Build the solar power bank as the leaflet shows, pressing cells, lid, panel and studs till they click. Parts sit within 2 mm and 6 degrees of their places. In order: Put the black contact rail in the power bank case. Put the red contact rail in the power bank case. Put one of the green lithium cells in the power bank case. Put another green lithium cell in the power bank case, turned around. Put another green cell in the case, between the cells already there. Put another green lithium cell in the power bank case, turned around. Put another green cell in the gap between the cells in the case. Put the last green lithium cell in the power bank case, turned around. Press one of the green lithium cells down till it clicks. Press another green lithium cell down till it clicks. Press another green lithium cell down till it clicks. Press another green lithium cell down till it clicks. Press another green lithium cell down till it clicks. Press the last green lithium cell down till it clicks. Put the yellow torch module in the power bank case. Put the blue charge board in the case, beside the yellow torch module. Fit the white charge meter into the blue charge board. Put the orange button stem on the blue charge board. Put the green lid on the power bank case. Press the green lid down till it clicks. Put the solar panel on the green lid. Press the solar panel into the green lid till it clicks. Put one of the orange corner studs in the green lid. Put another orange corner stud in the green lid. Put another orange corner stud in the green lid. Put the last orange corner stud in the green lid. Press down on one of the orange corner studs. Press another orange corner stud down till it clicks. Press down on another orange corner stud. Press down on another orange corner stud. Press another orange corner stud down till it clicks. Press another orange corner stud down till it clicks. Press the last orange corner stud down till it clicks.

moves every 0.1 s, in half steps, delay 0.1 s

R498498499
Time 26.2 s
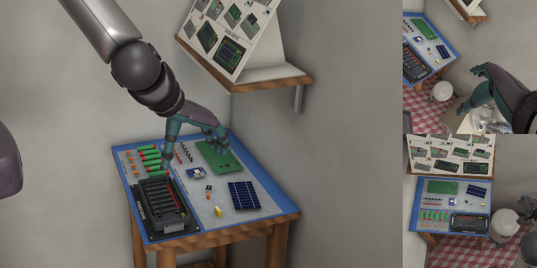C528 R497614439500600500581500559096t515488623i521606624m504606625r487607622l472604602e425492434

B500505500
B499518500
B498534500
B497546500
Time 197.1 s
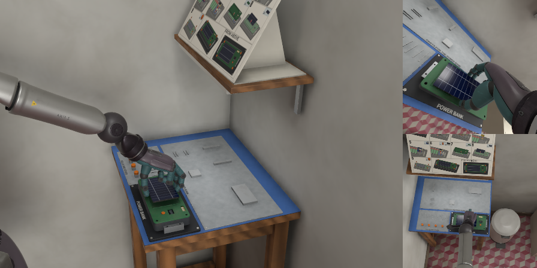C528 R476682509505600492595498532068t515504624i524587625m506587625r490542556l478542551e377587473

R498502499
R497500501
hold
hold
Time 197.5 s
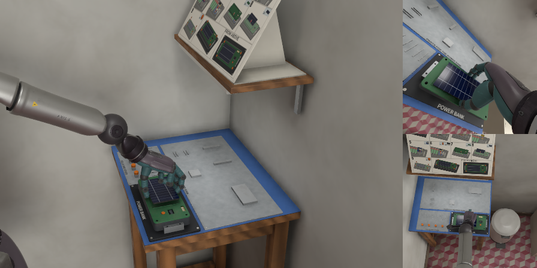C528 R476683509505600492595498532068t515504624i524587625m506587625r490542556l478542551e377588473

hold
hold
R501498498500502500500
hold
hold
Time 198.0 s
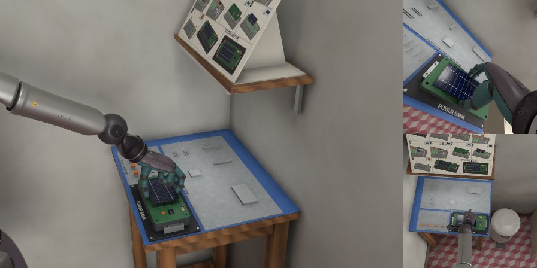C528 R476683510505599491595498531068t515504624i524587625m506587625r490542556l478542551e377588474

hold
Rt501509500i499495500m500496499r500501500
Rt500503500i500498500m500499500
Rt500499500i500501500m500501500r500499500
Rt500497500i500503500m500503500r500499500
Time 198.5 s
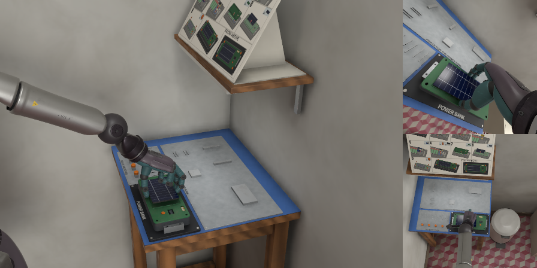C528 R476683510505599491595498531069t515503624i524587625m506587625r490543556l478542551e377588474

Rt500495500i500505500m500505500
Rt500495500i500507500m500506500r500500503l500498504
Rt500499500i500505500r500499504l500499503
Ri500502500r500499507l501498506
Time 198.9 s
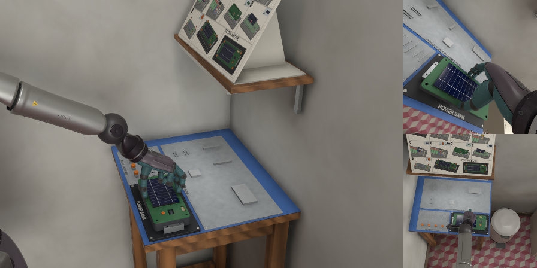C528 R476682510505599491595498531079t515498624i524592625m506592625r490542557l478541552e377588474

hold
R499494497r500500504l500500503
R496490498l500500502
R486484498504500502500r500500502l500500502
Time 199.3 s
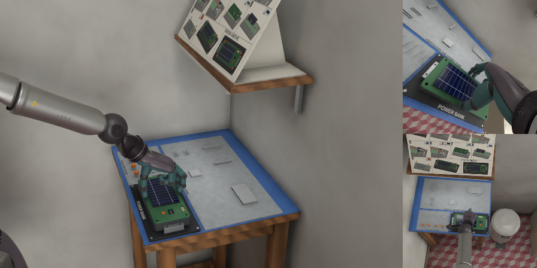C528 R476682510505599491595498531080t515499624i524594625m506594625r490541564l479540558e377588473

R469482496507500505500
R448486494510500508500
R436492493511500511500
R441500495511498511500
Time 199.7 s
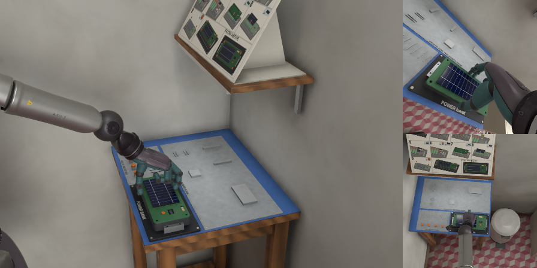C528 R471680510502600495595499531080t515499624i524594625m506594625r490541566l479539559e374585465

R457510495
R476532496505500504500
R488548497
R497544497
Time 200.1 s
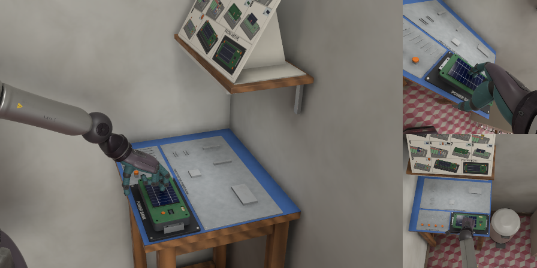C528 R464681509499600499595502531080t515499624i524594625m506594625r490541566l479539559e374585460

hold
Rm500503502
Rm501504502
Ri500503501m501505503
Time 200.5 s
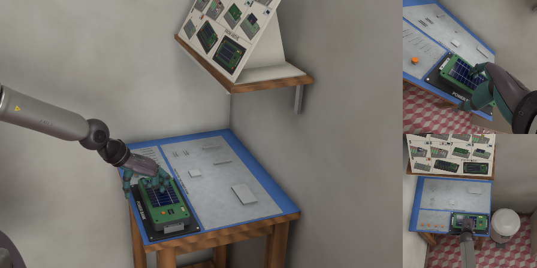C528 R465683510503600503595496531078t515499624i524592625m506591623r490541566l479539560e374585462

Ri500504501m501507503
R489516495492500514500t500513500i500488500m501489502
R489488495i500490499m500488501
R486470507t500513500i500490500
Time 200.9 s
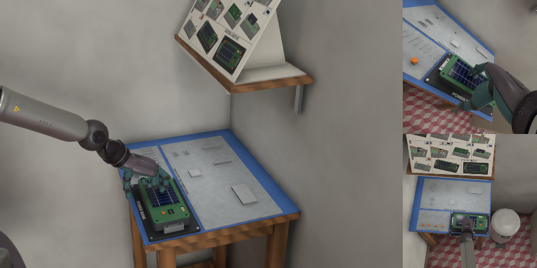C528 R465683510504600502595496531068t515506624i524589626m506589624r490541566l479539560e373585461

R479462530496500509500t500511500i500488500m500488501
R476462564t500510500i500488500m500488500
R471476596501500498500t500509500i500488500m500488500
R465490620500500496500t500509500i500495500m500495500
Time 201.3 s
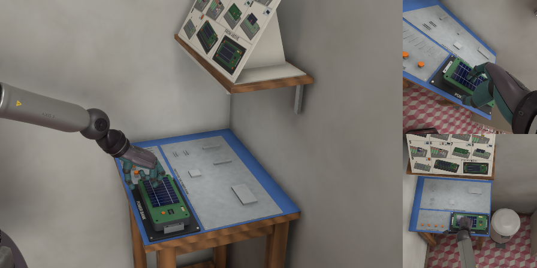C528 R463678514500600500595500531041t515518624i524574625m506575626r490541566l479539560e373585459

R461498631502500494500t500502500i500495500m500496500
R462512627502500494500t500503500e461534605
R466534614502500494500t500503499m500497499
R475548587t501516496i499492498m500492497r500500498l500500498
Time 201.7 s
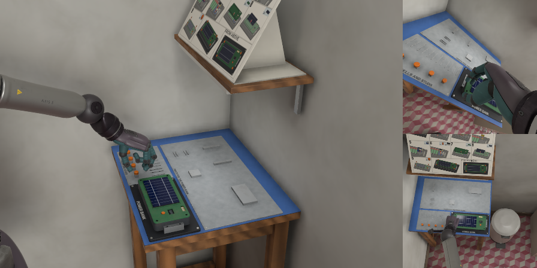C528 R457677535502600501595498531027t515525624i524566625m506567625r490541566l479539560e367588474

R485552552t500505499i500497499m500497499r500499500l501500500
R493540521503500499500t501512497i499494498m500494498r500500498l500500498
R498522506t499493502i501505501m500504502r500500501l500500501
hold
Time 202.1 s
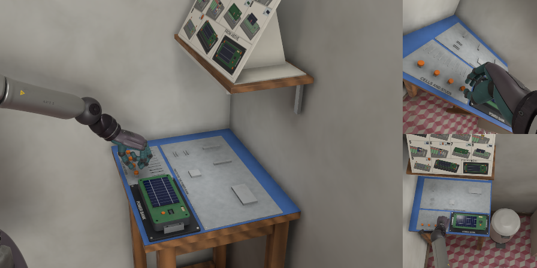C528 R454685546504600501595496531011t516535622i523561624m506561623r490540565l479539559e364594486

R499502497
hold
hold
R499506497
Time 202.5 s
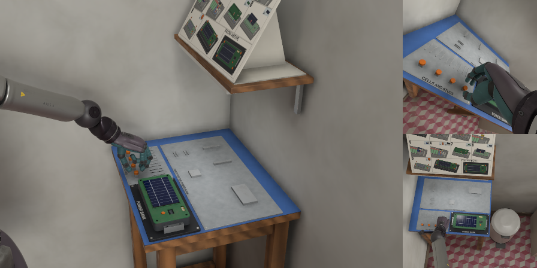C528 R454686546504600501595496531023t515528624i524566625m506565625r490540566l479539559e364594487

R499514497
R499518497
R501518498
R501512498
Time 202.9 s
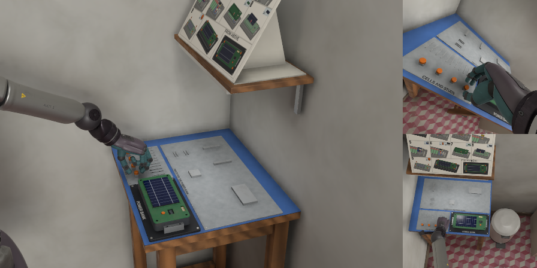C528 R454689546504600501595496531023t515528624i524566625m506566625r490540566l479539559e364595488

hold
hold
hold
Rt500505500i500496500m500495500
hold
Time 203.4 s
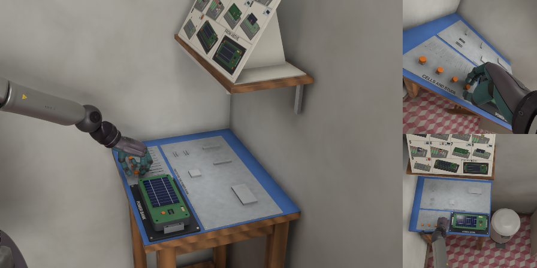C528 R454690546504600501595496531021t515529624i524565625m506564625r490540566l479539559e364595489

Ri500495500m500495500
Rt500504500i500495500m500495500
Ri500495500m500495500
Rt500503500i500495500m500495500
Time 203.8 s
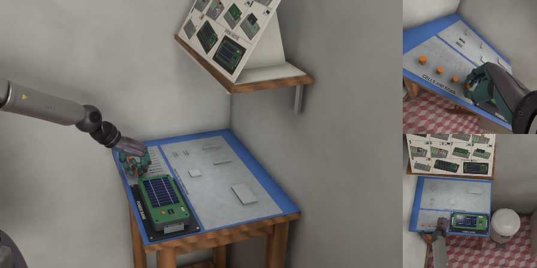C528 R454690546504600501595496531010t515534624i524559625m506558626r490540566l479539559e364595489

Rt500499500i500495500m500499499
Ri500495500
Rt500503499i499499499m500498499
Rt500508498i499498498m500495499r500500498l500500498
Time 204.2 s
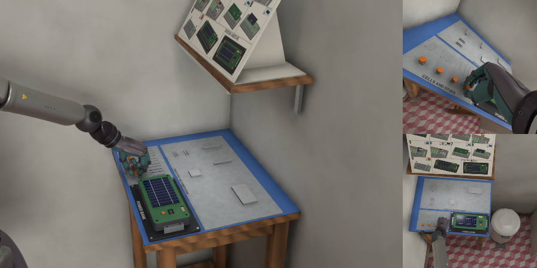C528 R454690546504600502595496531008t515533624i524555626m506557625r490540566l479539559e364595489

Rt501506499m500496499r500500497
R499494497l501500497
R499488497r500500497
R500466496t500505499l500501498
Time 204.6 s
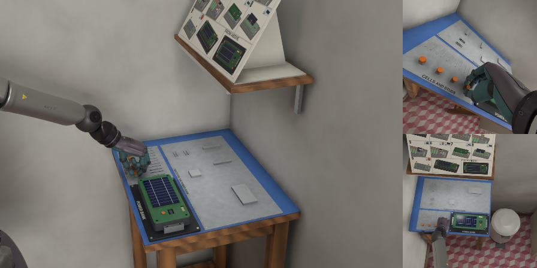C528 R454689546504600501595496531007t515534624i524556625m506556626r490540563l479539556e364595489

R505442487501498498500r500501498l500501498
R525432461501496498500
R546436430500494500500
R563458405500492500500
